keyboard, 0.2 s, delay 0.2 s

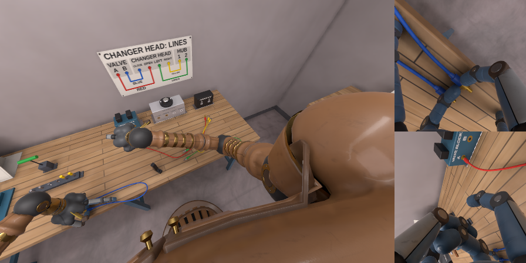R -397 585 385, -67 61 42, -2 55 -84, 0, tips 0 24 140, 30 0 179, 0 -22 100, -30 0 179. L -569 802 68, -1 100 2, 40 2 -92, 7, tips 0 13 164, 128 0 170, 0 -14 158, -129 0 170. Base. Camera 809, 0 81 58, 100 0 0

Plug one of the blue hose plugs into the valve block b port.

R> d1 L> a1 r45 w2 e1 x7 index -2 0 1 ring 3 0 1
